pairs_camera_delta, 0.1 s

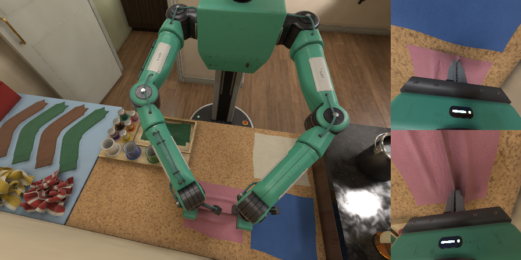R -8 314 748, 3 52 85, -20 84 -51, 2. L 177 341 726, 3 53 85, -19 84 -51, 2. Base. Camera 817, -3 -53 -85

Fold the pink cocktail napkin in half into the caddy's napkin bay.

R: position x=-1 y=-10 z=-15 rotation rx=-0.1 ry=+0.0 rz=+0.0 grip=+3 | L: position x=+0 y=-10 z=-17 rotation rx=+0.0 ry=+0.0 rz=-0.1 grip=-1 | base forward=+0 left=+0 turn_left=+0.0
